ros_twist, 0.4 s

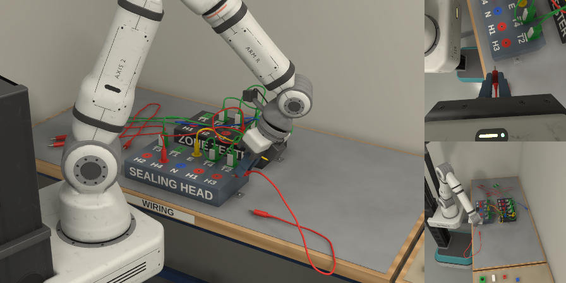R 349 -149 114, -12 46 -88, 99 8 -9, 11. Base. Camera -632 -1001 805, 65 63 -43, 70 -71 2

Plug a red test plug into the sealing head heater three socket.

twist: {linear: {x: 0.018, y: 0.072, z: 0.067}, angular: {x: -0.74, y: 0.01, z: -0.19}}
gripper: {position: 0.000}
cmd_vel: {linear: {x: 0.000, y: 0.000}, angular: {z: 0.000}}
